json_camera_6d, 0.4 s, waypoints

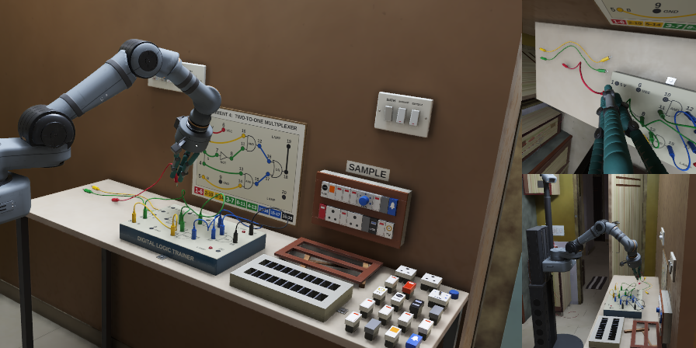R -258 2 1757, -36 71 61, 90 11 42, 15. Base. Camera 682, 7 -96 -28
{"arm": {"position": [-0.258, 0.002, 1.757], "rotation": [-0.230, -0.700, 0.676, 0.902, 0.107, 0.417], "gripper": 0.015}, "base": [0.000, 0.000, 0.000]}

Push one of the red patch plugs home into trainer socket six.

{"arm": {"position": [-0.212, 0.012, 1.734], "rotation": [-0.086, -0.854, 0.513, 0.850, 0.205, 0.485], "gripper": 0.000}, "base": [0.000, 0.000, 0.000]}
